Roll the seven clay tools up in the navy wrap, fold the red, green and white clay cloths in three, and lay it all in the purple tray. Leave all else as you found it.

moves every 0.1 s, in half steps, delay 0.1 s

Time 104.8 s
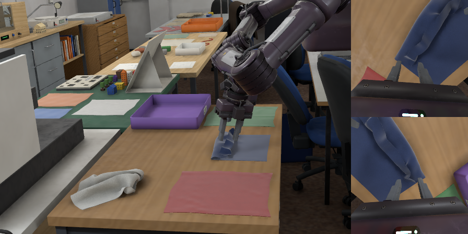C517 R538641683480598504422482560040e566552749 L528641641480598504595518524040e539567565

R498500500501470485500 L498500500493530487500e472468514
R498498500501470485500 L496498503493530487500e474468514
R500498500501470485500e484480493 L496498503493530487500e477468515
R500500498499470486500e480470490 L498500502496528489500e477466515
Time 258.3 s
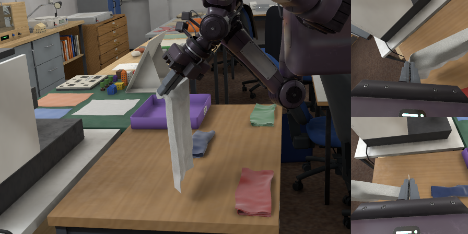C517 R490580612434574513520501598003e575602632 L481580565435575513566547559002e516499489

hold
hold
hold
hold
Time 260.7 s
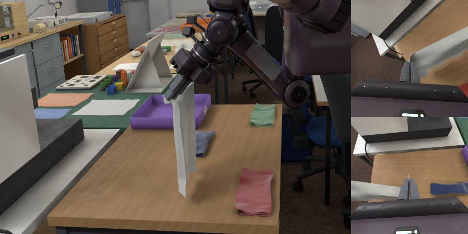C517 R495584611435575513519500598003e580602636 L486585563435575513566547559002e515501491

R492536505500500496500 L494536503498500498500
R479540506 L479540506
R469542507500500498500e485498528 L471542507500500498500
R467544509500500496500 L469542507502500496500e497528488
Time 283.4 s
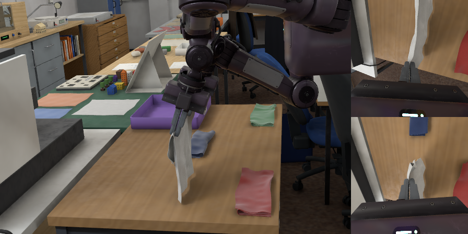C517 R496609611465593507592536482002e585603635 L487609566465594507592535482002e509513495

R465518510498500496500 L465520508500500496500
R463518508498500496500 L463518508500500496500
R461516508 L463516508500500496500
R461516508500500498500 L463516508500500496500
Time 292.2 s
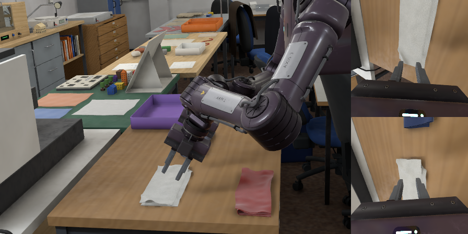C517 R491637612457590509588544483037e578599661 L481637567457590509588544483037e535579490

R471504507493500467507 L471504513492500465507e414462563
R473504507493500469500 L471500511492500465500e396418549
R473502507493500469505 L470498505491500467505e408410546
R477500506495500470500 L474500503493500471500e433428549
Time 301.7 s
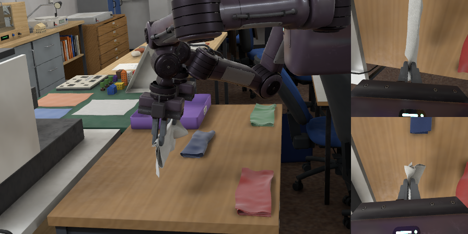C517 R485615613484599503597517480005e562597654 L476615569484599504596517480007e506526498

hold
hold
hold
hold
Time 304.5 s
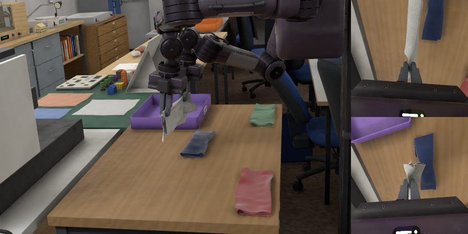C517 R495615682484599505593517467005e577597712 L480615640484599506593517467007e499526566

B504435475
B504437477
B504440478
B504444479
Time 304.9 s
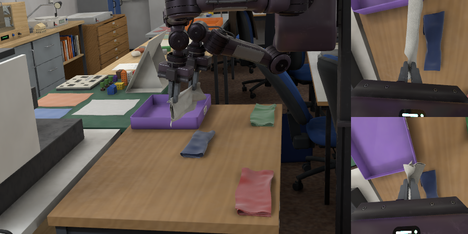C517 R504615718485599506590517460005e588597742 L486615677485599507590517460007e500526602

B504448480
B503453482
B503460485
B503467488
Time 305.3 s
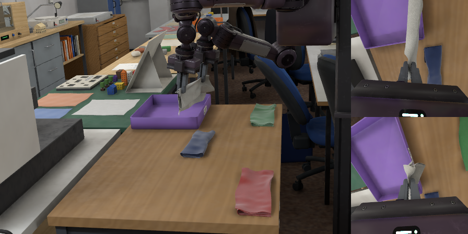C517 R514615748485599507587517454005e599597766 L494615708485599508587517454007e503526631

R500498496502500499500 B502474490
B501481493
B501489496
hold
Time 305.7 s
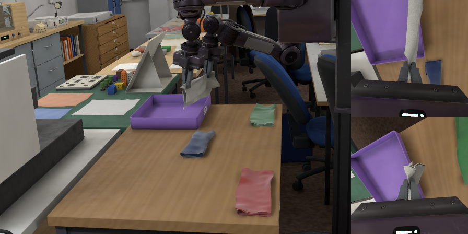C517 R520615763485599508586517452005e606597779 L498615724485599509586517451007e505526648

hold
R500498496 L500500496 B500500500
R502498499500500500500
hold
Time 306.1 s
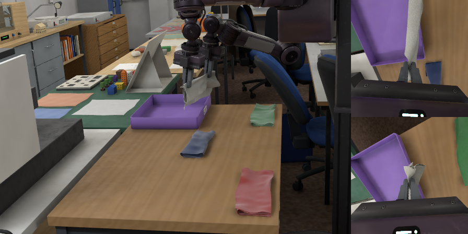C517 R520615763486599508586517452005e606597779 L498615724486599509586517451007e505526648

hold
hold
L501498497
hold
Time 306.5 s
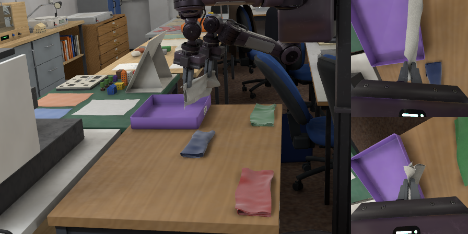C517 R520615764486599508586516452005e606597779 L499615725485599509586517451007e505526648

hold
hold
R502500504 L503498501500498500500
R499500507500498500500 L502500504500496500500
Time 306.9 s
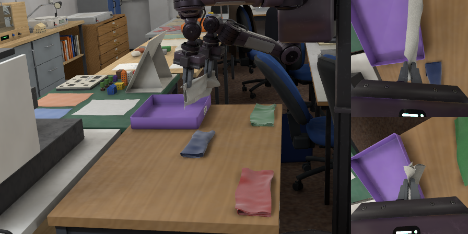C517 R520615763486599508586516452005e606597779 L499615724486599509586517451007e505526648

R491502515500492500500 L504502509500492500500
R483504525500486500500 L507504516499488498500
R476506535499482498500 L508506523499484498500e499498538
R471506539499480498500 L506508528499480498500e501484548
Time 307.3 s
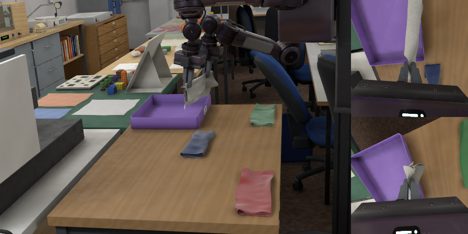C517 R517616768486599506590516459005e604597775 L499616727486599507589516458006e505526653

R470506542502480499500 L507508530499478498500
R473508538502480499500 L508508527497478499500
R477512532500482500500 L510512522499480498500
R483518525499486498500 L509520516499484498500
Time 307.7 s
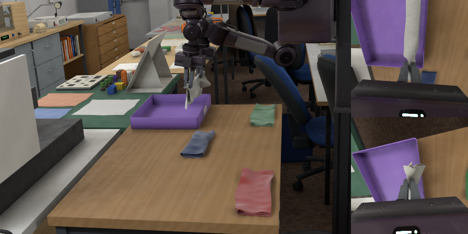C517 R510618776487599504595514473005e600597772 L500618734486599504595514473006e505526662

R491526515499490498500 L508528509499492498500
R501534506499494498500 L508536503498496496500
R505540502501498497500 L504538500498498496500
R504540500500500496500 L502540499500500496500
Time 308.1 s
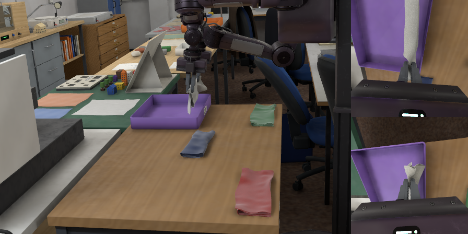C517 R509624779488599502597512479005e599598769 L501624736488599502597512479006e506530665

R502538499 L496538500
R498536501499500498500 L491536500499500498500
R494534501501500497500 L487534501499500498500
R490532502501500497500 L484532503499500498500
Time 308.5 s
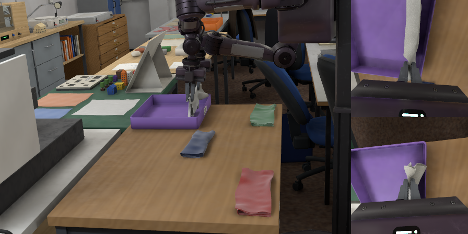C517 R508634779491600502597509479005e599598766 L500634736491600502597509479006e506536668

R482528504499500498500 L479528503501500497500
R478526505499500498500 L477526503500500496500
R476524504501500497500 L473526503
R474524505500500496500 L473526503498500496500
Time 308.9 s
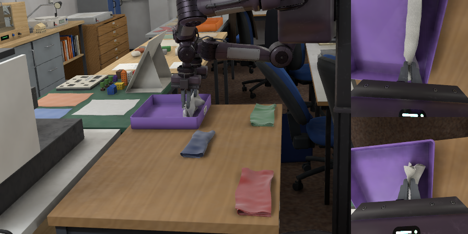C517 R504641780494600501598507479005e594596764 L495641737494600501598506479006e508539671

R475524507498500496500 L476524504
R476524506499500498500 L476522504501500497500
R478522505499500498500 L477522503500500496500
R477518503501500497500 L477520503
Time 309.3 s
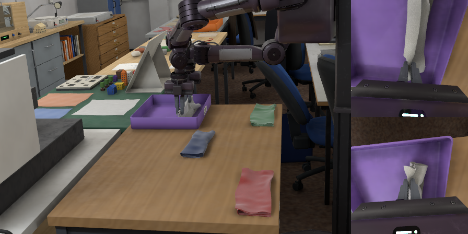C517 R497647782497600500598503479005e586592762 L488647738497600501598503479006e509543675

R478516505501500497500 L477518503499500498500
R480516504499500498500 L479518503499500498500
R485514505499500498500 L483514501499500498500
R488512503501500497500 L487510501499500498500
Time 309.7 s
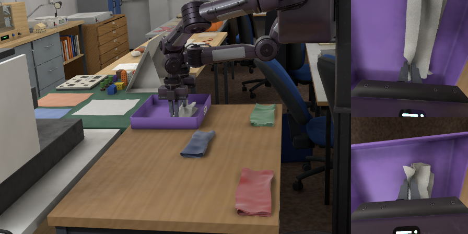C517 R493650782499600500598501479005e581589762 L484651739499600500598501479006e511545679

R494506501 L494506501
R498502501500500500500 L499504498
L501500497
hold
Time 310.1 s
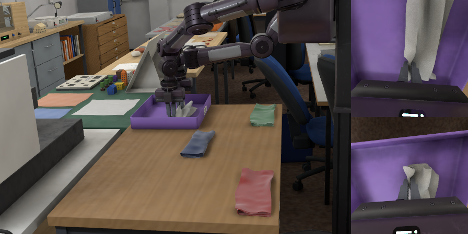C517 R490653783500600500598500479005e578586762 L482653740500600500598500479006e513547682

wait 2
R503498501 L501498497
R501496502 L499496498
R498494501501500502500 L497494499
R496492502 L497492499501498502500
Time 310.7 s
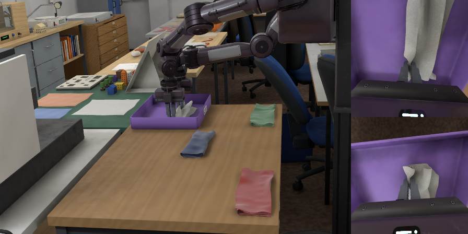C517 R490652783500600500598500479005e577586762 L481652740500600500598500479006e513547683

R495492502502500504500 L493492499502498504500
R492492501 L488494499500500504500
R490498502501500502500 L488498499
R488502503 L489502500501500502500
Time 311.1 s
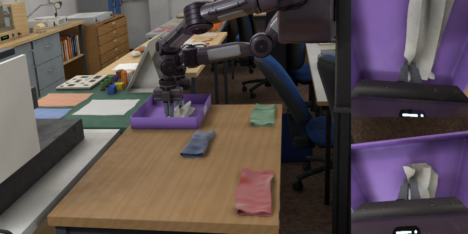C517 R488651783498600501598502479005e576585762 L479651740498600500598502479006e513546683

R492504501501498502500 L491504500
R496502500 L493504499
R498500501
R501500502 L501500497
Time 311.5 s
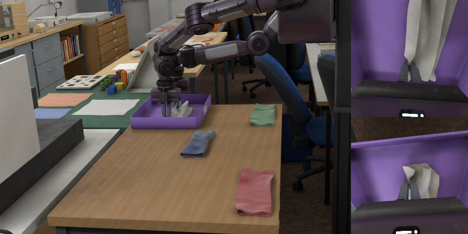C517 R486652784497600501598503479005e574583762 L476652741497600501598503479006e514547685

hold
hold
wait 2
R504500500499500498514 L503498497500500500503
R502500499498500496504 L501500497499500498500
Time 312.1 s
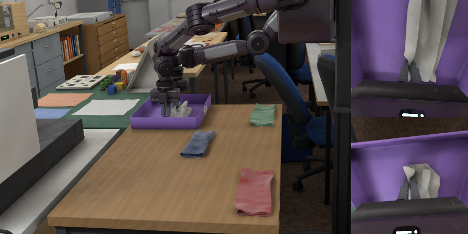C517 R485653784497600501598503479005e574583762 L476653741497600501598503479006e514547685

R500500500498500496512 L499500498498500496511
R498500501 L499500498
R496500502500500500521 L497500499500500500520
R495500502501500502500 L496498500501500502500
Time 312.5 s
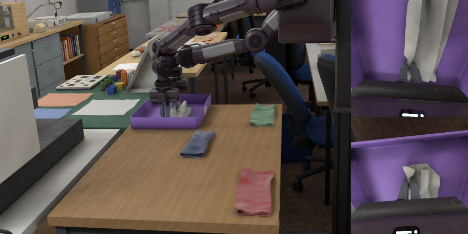C517 R485653784499600500598501479005e571580763 L475653741499600500598501479015e516548688

R494500501502500504527 L496498500502500504509
R496500500 L496498500
R496500500501500502513 L496498500501500502508
R494500501502500504500 L496500500500500504500
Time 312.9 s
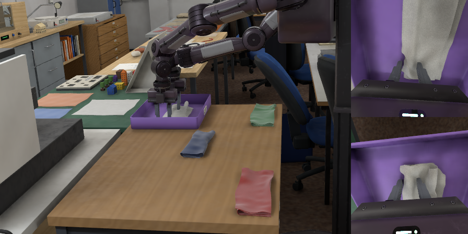C517 R482653785498600501598503479042e569578763 L473653741497600501598503479042e517549689

R494500501502500504508 L496498500500500504508
R496496500 L495494498
R498492501500500504500 L497492497501500502500
R502482499 L501480497502500504500
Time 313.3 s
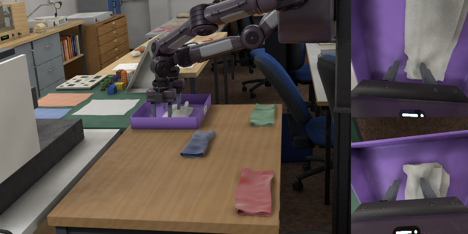C517 R481652785496600501598504479052e569578763 L471652742496600501598505479052e517548689

R506470499502500504500 L507470497502500504500
R512460497502500504500 L515462494
R520458496 L521458493499500503500
R524454496501500502500 L525454493
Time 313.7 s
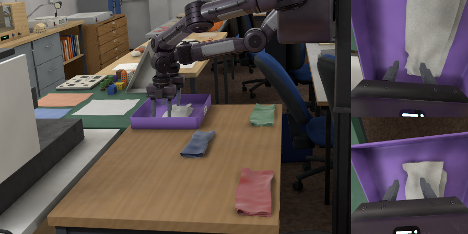C517 R481647785493600501598507479051e572581762 L472647742494600502598507479052e513544684

R527454497 L530452493501500502500
R524460496501500502500 L526458495
R520466496 L522466495501500502500
R514478496 L515480495
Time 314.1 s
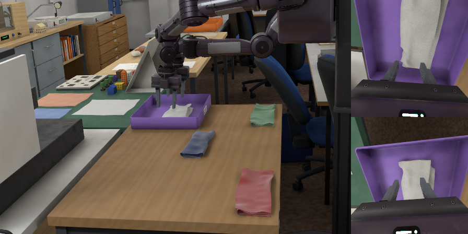C517 R486638784491600502597509479051e578587763 L477637741492600502597509479052e509538676

R506488499 L507488497
hold
L504498500
hold
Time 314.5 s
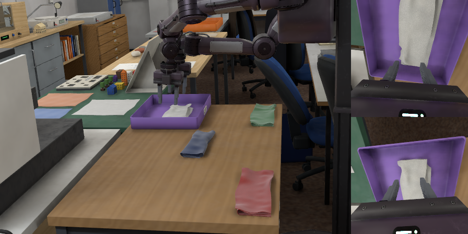C517 R487635784492600502597509479051e580588764 L479635740491600502597509479052e508537674

L504498498
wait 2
R504498498
R505498498 L501498497
hold
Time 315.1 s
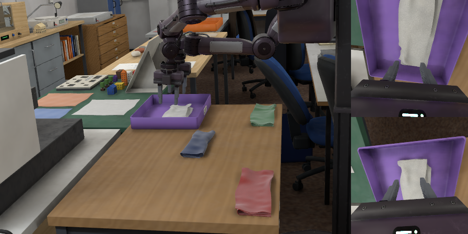C517 R488635783492600502597509479051e580588764 L479635740491600502597509479052e508537674

hold
R502498499
hold
R502492499e495486498 L504494498e503492512
R502480499e495474498 L504482498e503478512
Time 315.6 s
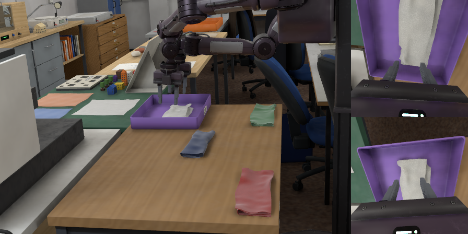C517 R488634783492600502597508479051e580587764 L479634740491600502597509479052e508536674

R504464500e493460499 L504464498e502468510
R504454500e493454499 L504454498e503462507
R502452499e494452501 L504452498e503460507
R502460499e493454499 L504460498e504464509
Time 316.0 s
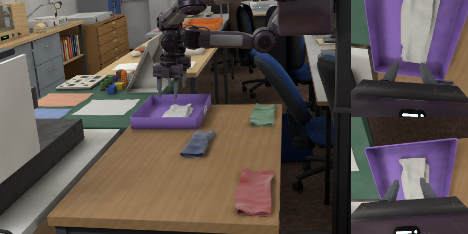C517 R488625783492600502597509479051e580579764 L479625740491600502597509479052e508527674

R504474500e492464497 L502476499e504476509
Re492482497
R502498499 L504498498
hold
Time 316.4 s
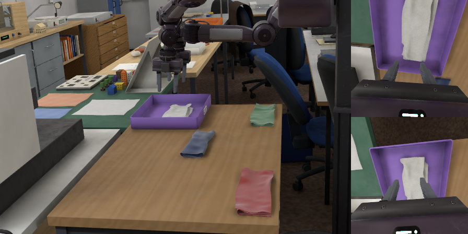C517 R488622783492600502597509479051e580575764 L479622740491600502597509479052e508523675

hold
hold
R508498499500500500496 L507498497500500500496
R516500497 L515498495
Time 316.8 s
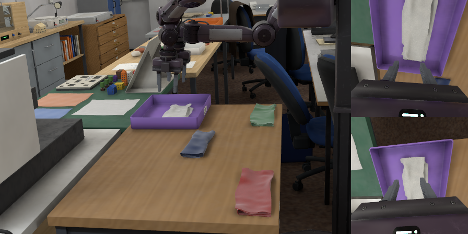C517 R488622783492600502597509479051e580575764 L479622740491600502597509479052e508523674

R534502494499500498500 L534502494499500498500
R554504489499500498506 L554504489498500496506
R575506487498500496500 L574506485498500496500
R589508485499500494500 L589506483498500496500
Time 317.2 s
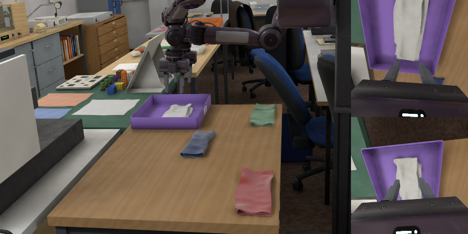C517 R499623781493600501598507479047e590581765 L490623738493600501598507479048e507524670

R594508485499502494500 L594508480499500494500
R593510483498502495500 L595508482499500494500e499510487
R593510483498500495500 L593510483498500495500e501510497
R593512483499500494500 L590510482498500495500e502512499
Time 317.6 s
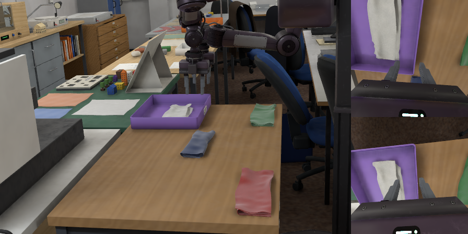C517 R517625778496600500598504479047e603586767 L508625734497600501598503479048e507526667

R589514485499500494500 L589512483499500494500
R585516484 L584514483
R578518483498500496500e568504490 L578518483498500496500
R572522486498500496500e562502488 L572522484498500496500
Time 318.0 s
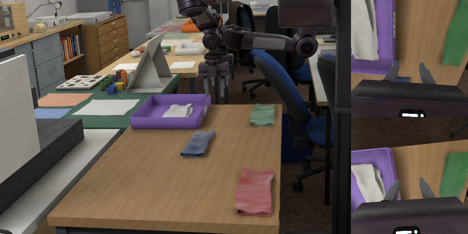C517 R538629774500600500598500479047e625589767 L529629730500600500598500479048e508531667

R568524485500500496500e560498491 L568524485498500496500
R568524485500500496500e558496492 L568524485
R568524485498500496500 L566524486501500497500
R569526487 L566524486501500497500
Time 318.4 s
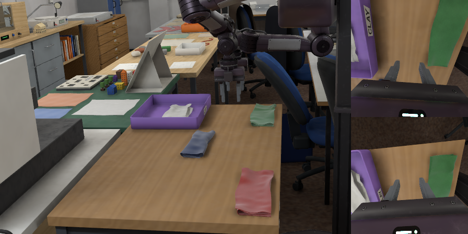C517 R551634772502600499598498479047e636589766 L542634728502600499598498479048e509535668

R568524485501500497500 L566524486500500496500
R565524484500500496500 L564524487
R555520487 L556520488499500498500
R545516489 L545516489
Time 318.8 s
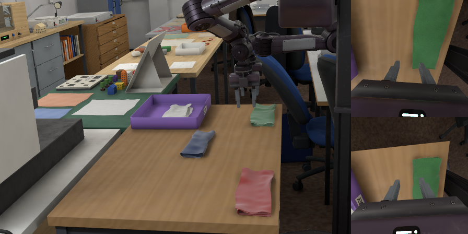C517 R567640768504600499598496479047e652585762 L558640725505600499598495479048e513544672

R530510493 L527510492
R514506496 L514504496
R504500498 L505500498
hold
